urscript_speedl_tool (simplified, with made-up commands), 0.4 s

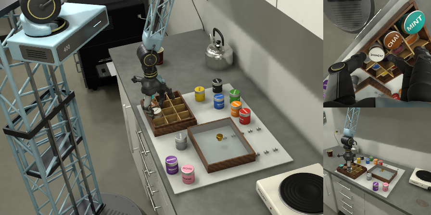R -135 1109 1594, 2 100 4, 50 -5 87, 59, tips 0 -42 176, 30 105 172, 0 40 178, -30 103 172. Base. Camera 1204, -6 57 82, 100 10 0

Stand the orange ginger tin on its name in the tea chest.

speedl(in_tool([-0.118, 0.077, -0.051, 0.01, 0.00, 0.10]), a=5)
rq_move(142)
set_thumb([0.000, 0.000, 0.000])
set_index([0.000, 0.024, -0.019])
set_middle([0.000, 0.000, 0.000])
set_ring([0.000, 0.031, -0.024])
set_base([0.000, 0.000, 0.000])
